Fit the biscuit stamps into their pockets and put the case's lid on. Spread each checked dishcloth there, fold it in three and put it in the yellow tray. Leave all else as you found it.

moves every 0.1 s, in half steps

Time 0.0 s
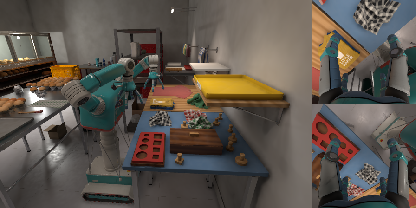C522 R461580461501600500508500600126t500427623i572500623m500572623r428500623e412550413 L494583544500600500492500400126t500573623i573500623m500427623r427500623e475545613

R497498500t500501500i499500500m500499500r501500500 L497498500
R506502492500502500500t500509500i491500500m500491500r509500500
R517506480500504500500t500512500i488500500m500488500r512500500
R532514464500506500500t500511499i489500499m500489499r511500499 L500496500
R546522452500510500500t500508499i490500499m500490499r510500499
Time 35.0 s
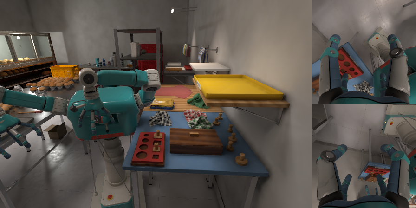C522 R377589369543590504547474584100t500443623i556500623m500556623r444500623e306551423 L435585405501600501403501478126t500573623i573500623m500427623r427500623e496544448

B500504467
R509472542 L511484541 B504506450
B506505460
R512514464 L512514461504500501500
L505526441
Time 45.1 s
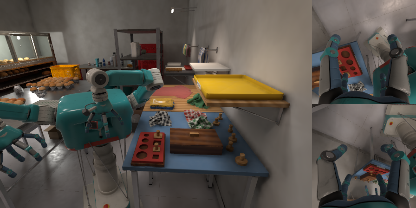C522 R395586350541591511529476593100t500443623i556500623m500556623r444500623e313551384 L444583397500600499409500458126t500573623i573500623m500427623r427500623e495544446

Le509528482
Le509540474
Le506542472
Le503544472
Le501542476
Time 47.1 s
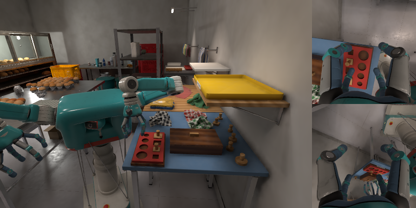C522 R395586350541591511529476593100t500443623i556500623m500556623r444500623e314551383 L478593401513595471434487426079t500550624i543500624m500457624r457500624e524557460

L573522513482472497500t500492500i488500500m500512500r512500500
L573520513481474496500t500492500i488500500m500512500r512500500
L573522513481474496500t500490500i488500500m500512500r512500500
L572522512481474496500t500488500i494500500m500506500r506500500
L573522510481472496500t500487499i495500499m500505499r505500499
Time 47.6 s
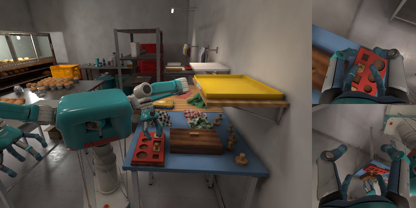C522 R395586350541591511529476593100t500443623i556500623m500556623r444500623e314551383 L499600403525588460454474415049t500534624i528500624m500472624r472500624e535562475

L572522512481472496500t500496499i493500498m500507498r507500498
L573520513481472496500t500488496i480500492m500520492r520500492
L573520513481474496500t500498500i498500500m500502500r502500500
L573522513481474496500t500490497i490500496m500510496r510500496
L572522512481474496500t500501502i510500504m500490504r490500504
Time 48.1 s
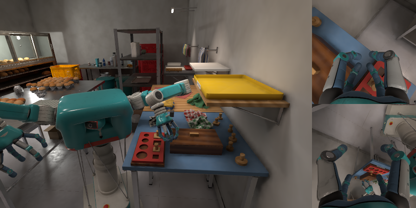C522 R395586350541591511529476593100t500443623i556500623m500556623r444500623e314551383 L519606406539579453475459412025t500523621i516500620m500484620r484500620e540568488

L574520511484474495500m500491503r491500503
L577516511485478496500t500503502i509500503
L584512508489484494500m500496501r496500501
L588508509492488494500
L588506509495490494500i501500500
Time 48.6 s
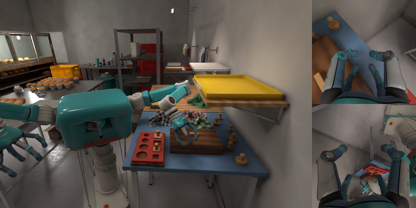C522 R395586350541591511529476593100t500443623i556500623m500556623r444500623e314551383 L542610408551572452488451414038t500526623i525500623m500475623r475500623e543572500

L588506509495490494500
L591506509495490494500
L591504509495492494500e499500522
L588504509495492494500
L588504509495490494500
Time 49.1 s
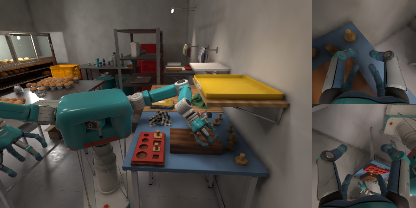C522 R395586350541591511529476593100t500443623i556500623m500556623r444500623e313551383 L568612410559566454493447415038t500526623i526500623m500475623r475500623e543573507

L588508509495490494500
L585504507495492494500
L571502509495492494500
L548502506496494495500
L525500504
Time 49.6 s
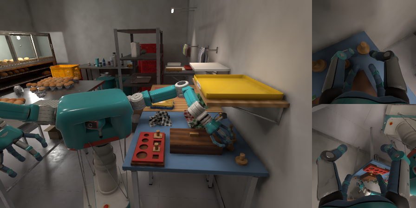C522 R395586350541591511529476593100t500443623i556500623m500556623r444500623e313551383 L587614412565562456496444417038t500526623i526500623m500475623r475500623e543576507

hold
hold
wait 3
L499494502
hold
L499494502
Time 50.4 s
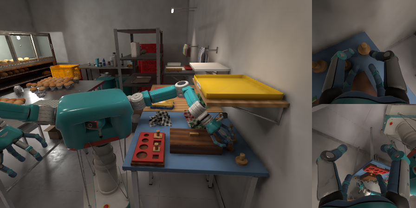C522 R395586350541591511529476593100t500443623i556500623m500556623r444500623e314551383 L587614412565561456496445417038t500526623i526500623m500475623r475500623e543576507

hold
hold
L505500496502500504500
L514504491504500508500
L525510484506500512500
L533512480509500514500
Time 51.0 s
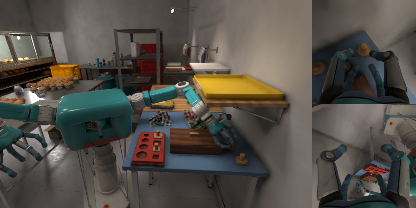C522 R395586350541591511529476593100t500443623i556500623m500556623r444500623e314551383 L590615410562566458499447415038t500526623i526500623m500475623r475500623e544577504

L535512477511500516500
L535512477511500516500
L533514480511500516500
L529516482509500514500e495504444
L524516485509500514500e494506445
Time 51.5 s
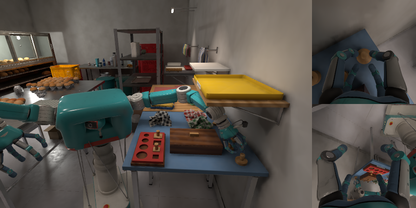C522 R395586350541591511529476593100t500443623i556500623m500556623r444500623e314551383 L599621404550579465506456410038t500526623i526500623m500475623r475500623e544579489

L518516489511500516500
L513522492511498516500
L509524494510498513500
L505518496509500512500
L504512498506500509500
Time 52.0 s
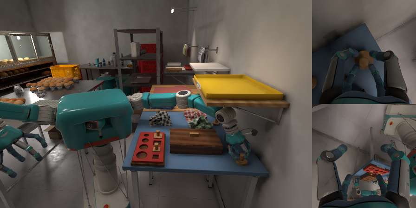C522 R395586350541591511529476593100t500443623i556500623m500556623r444500623e313551383 L603627401539588473512466407038t500526623i526500623m500475623r475500623e541583475

L503504500
hold
hold
hold
hold
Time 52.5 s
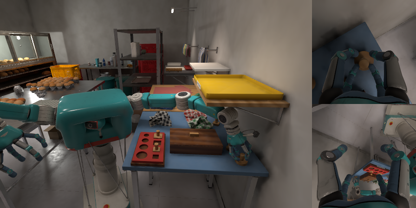C522 R395586350541591511529476593100t500443623i556500623m500556623r444500623e313551383 L603628401537589474513467406038t500526623i526500623m500475623r475500623e540584473

L498498503501502498500t500495500i495500500m500505500r505500500
L496500505
Lt500495500i495500500m500505500r505500500
Lt500495500i494500500m500506500r506500500
Lt500495500i495500500m500506500r505500500
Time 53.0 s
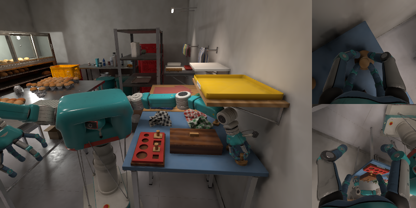C522 R395586350541591511529476593100t500443623i556500623m500556623r444500623e314551383 L603628401538589474512468406026t500519623i520500623m500480623r480500623e541584474

Lt500495500i494500500m500506500r506500500
Lt500495500i494500500m500506500r506500500
Lt500499500i494500500m500501500r502500500
Lt500496498i494500497m500507497r506500497
Lt500491495i487500492m500515492r514500492
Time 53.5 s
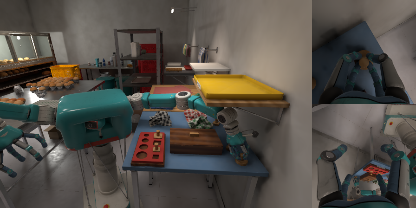C522 R395586350541591511529476593100t500443623i556500623m500556623r444500623e314551383 L603628401538589474512468406019t500516624i515500624m500484624r484500624e541584474

L499498502t500486492i481500488m500521488r521500488
Lt500486492i481500488r520500488
L500496503t500487493m500520488
L500488503496498495500i482500489
L495478504491498488500i484500491r518500490
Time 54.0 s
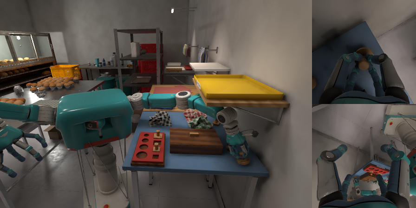C522 R395586350541591511529476593100t500443623i556500623m500556623r444500623e314551383 L603627402539588474512467406013t500513622i513500622m500486623r487500622e541583476

L488466509487500480500t500490494
L485458514482500474500
L482460514481500473500
L480464513482500474500
L479468511482500474500
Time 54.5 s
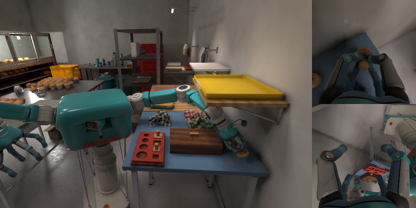C522 R395586350541591511529476593100t500443623i556500623m500556623r444500623e314551383 L599618404558572462503451413013t500513622i513500622m500486623r487500622e544578493

L472470511483502477500
L451472508489504484500
L431474508495504494500
L418480506502504501500
L412488504504504505500
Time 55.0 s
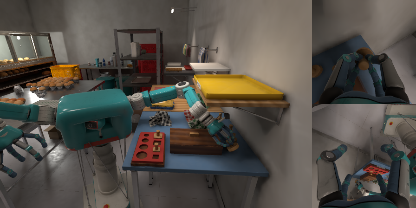C522 R395586350541591511529476593100t500443623i556500623m500556623r444500623e314551383 L584611406564561454494445417013t500513622i513500622m500486623r487500622e544575502

L409492501505506506500
L410492502505506506500
L410490502505506506500e496486495
L410490502505506506500
L410492502505504506500
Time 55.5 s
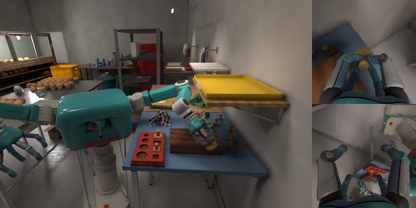C522 R395586350541591511529476593100t500443623i556500623m500556623r444500623e314551383 L559610406558567454492448415013t500513622i513500622m500486623r487500622e543572502

L410492502504504508500
L409490501502506507500
L408492503504506505500
L410494502507506508500
L410494502508506509500t500490495i484499491m499520488r518499490e491484458
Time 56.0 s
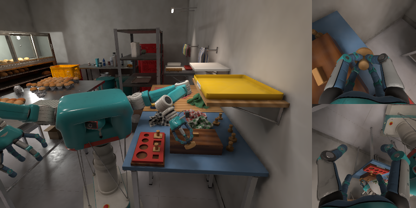C522 R395586350541591511529476593100t500443623i556500623m500556623r444500623e314551383 L534609407552572454491451413013t500513622i513500622m500486623r487500622e542571494

L409496501510506510500e488480453
L410496502512506511500
L410498502512506511500i484499492m499520489r518499490
L410498502512506511500i484499492m499520489r518499490
L409498501512506511500i484499491m499520488r518499490
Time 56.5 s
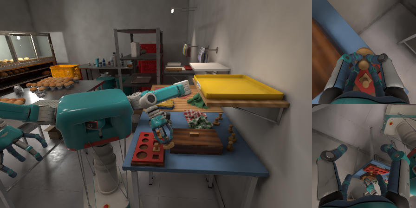C522 R395586350541591511529476593100t500443623i556500623m500556623r444500623e314551383 L509609407541581459490460409013t500513622i513500622m500487623r487500622e538567480

L410498502512506511500i484499491m499520488r518499490
L410500502513506512500i484499491m499520488r518499490
L412502501512506514500i484499491m499520488r518499490
L419516501512506514500i484499491m499520488r518499490e468496446
L430530502512506511500i484499491m499520488r518499490
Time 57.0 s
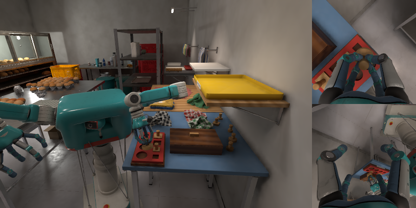C522 R395586350541591511529476593100t500443623i556500623m500556623r444500623e314551383 L485611407529590467489469405013t500513622i513500622m500487623r487500622e530565464

L460538503510502510500i484498491m499520488r518499490
L489538502507500508500i484498491m499520488r518498490
L499524502i484498491m499520488r518498490
Li484498491m499520488r518498490
Li484498491m499520488r518498490
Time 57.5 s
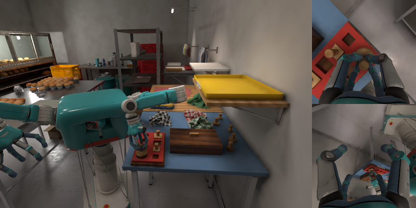C522 R395586350541591511529476593100t500443623i556500623m500556623r444500623e314551383 L480619408524593472490474404013t500513622i513500622m500487623r487500622e529569459

Li484498491m499520488r518498490
Li484498491m498520488r518498490
Li484498491m498520488r518498490
L502498501502500501500i484498491m498520488r518498490
L502500501505500504500i484498491m498520488r518498490
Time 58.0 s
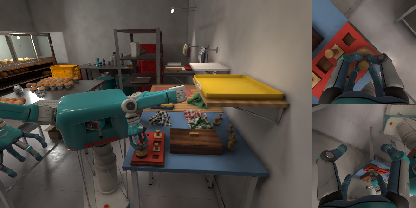C522 R395586350541591511529476593100t500443623i556500623m500556623r444500623e314551383 L480619408524593472490474404013t500513622i513500622m500487623r487500622e529569459

L502500501508500506500i484498491m498520488r518498490
L500502500512500507500i484498491m498520487r518498490
L500504500514500508500i484498491m498520487r518498490
L503504500514500511500i484498491m498520488r518498490
L503504500514500511500i484498491m498520488r518498490
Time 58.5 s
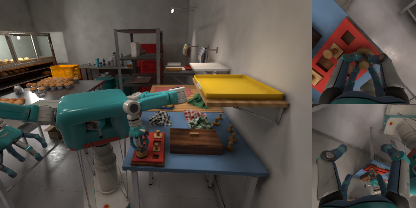C522 R395586350541591511529476593100t500443623i556500623m500556623r444500623e314551383 L480621407517597483491485402013t500513622i513500622m500487623r487500622e530571459

L503504500513500510500i484498491m498520488r518498490
L502504501511500508500i484498491m498520488r518498490
L502502501511500506500i484498491m498520488r518498490
L500500500508500503500i484498491m498520488r518498490
L499500502i484498491m498520488r518498490
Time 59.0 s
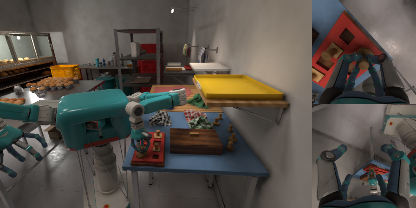C522 R395586350541591511529476593100t500443623i556500623m500556623r444500623e314551383 L481623407510599494492494400013t500513622i513500622m500487623r487500622e530573458

L500498503i484498491m498520488r518498490
Li484498491m498520488r518498490
Li484498491m498520488r518498490
L499498502i484498491m498520488r518498490
L496500505497500498500i484498491m498520488r518498490
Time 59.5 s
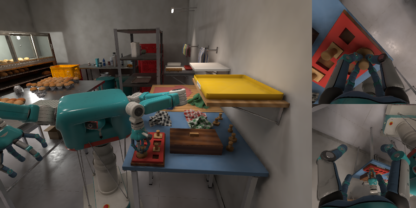C522 R395586350541591511529476593100t500443623i556500623m500556623r444500623e314551383 L481623407510599494492495400013t500513622i513500622m500487623r487500622e530573458

L496504505i484498491m498520488r518498490
L498506503i484498491m498520488r518498490
L499506502i484498491m498520488r518498490
L499506502i485498491m498520488r518498490
L499506502i485498491m498520488r518498490
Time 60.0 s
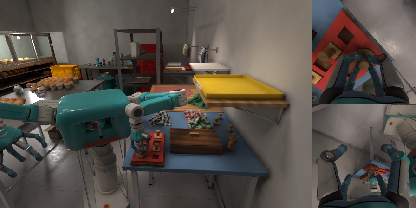C522 R395586350541591511529476593100t500443623i556500623m500556623r444500623e314551383 L480625408511599493492493401013t500513622i513500622m500487623r487500622e530574458

L499508502i485498492m498520488r518498490
L499508502i485498492m498520488r518498490
L499510502i485498492m498520488r518498490
L500496500i485498492m498520488r518498490
Li485498492m498520488r517498491
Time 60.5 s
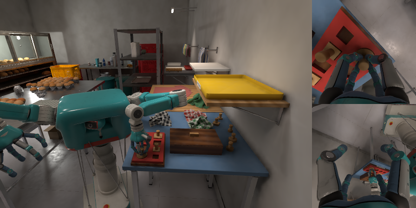C522 R395586350541591511529476593100t500443623i556500623m500556623r444500623e314551383 L480626408511599492492493401013t500513622i513500622m500487622r487500622e530574458

Li485498491m498520488r518498490
Li485498492m498520488r518498490
Li485498492m498520488r518498490
L499498502i485498492m498520488r518498490
Li485498492m498520488r518498490
L499502502i485498492m498520488r518498490
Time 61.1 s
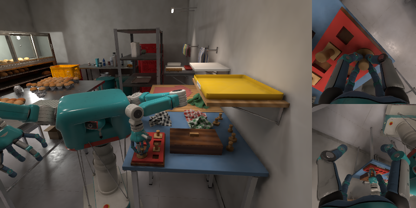C522 R395586350541591511529476593100t500443623i556500623m500556623r444500623e314551383 L480626408511599492492493401013t500513622i513500622m500487622r487500622e530574458

Li485498491m498520487r518498490
L500502503i485498491m498520488r518498490
Li485498491m498520488r518498490
Li485498492m498520488r518498490
Li485498492m498520488r518498490
L499498502i485498492m498520488r518498490
Li485498492m498520488r518498490
Li485498492m498520488r518498490
Li485498492m498520488r518498490
L499496502i485498492m498520488r518498490
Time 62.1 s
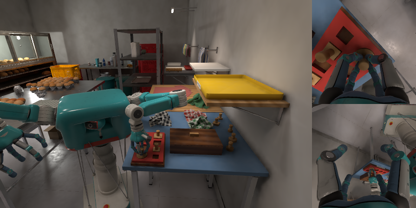C522 R395586350541591511529476593100t500443623i556500623m500556623r444500623e314551383 L480626408511599493492493401013t500513622i513500622m500487622r487500622e530574458

Li485498492m498520488r518498490
Li485498492m498520488r518498490
Li485498492m497520488r518498490
Lt500493497i489498495m498514492r513498494
Lt500498499i497500498m499504498r504500498
Lt500501500i501500500m500499500r499500500
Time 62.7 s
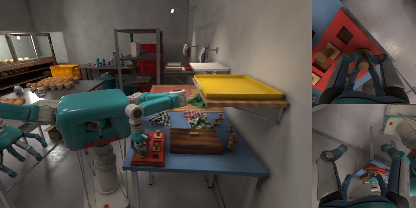C522 R395586350541591511529476593100t500443623i556500623m500556623r444500623e314551383 L480626408511599493492493401015t500513622i514500622m500486623r486500623e530574458

Lt500502500i502500500m500498500r498500500
Lt500503500i503500500m500497500r497500500
Lt500504500i504500500m500496500r496500500
Lt500508500i508500500m500492500r492500500
Lt500507500
Lt500505500i506500500r494500500
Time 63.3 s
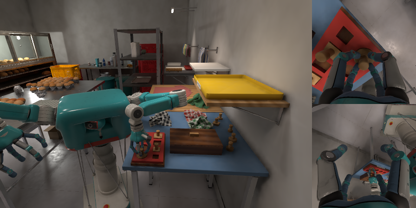C522 R395586350541591511529476593100t500443623i556500623m500556623r444500623e314551383 L480626408511599493492493401030t500522623i521500622m500478623r479500623e530574458

Li503500501
Lm500498501
Lt500501501r499500501
Lm500499500
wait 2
L500482503t500501500i501500500m500499500r499500500
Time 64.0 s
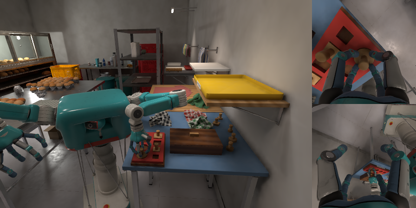C522 R395586350541591511529476593100t500443623i556500623m500556623r444500623e314551383 L480625408511599493492494401036t500525623i524500623m500475623r475500623e530574458

L503462502
L516444509495498496500
L532438517492496491500i501500500
L556454525485492486500
L574476531482490481500
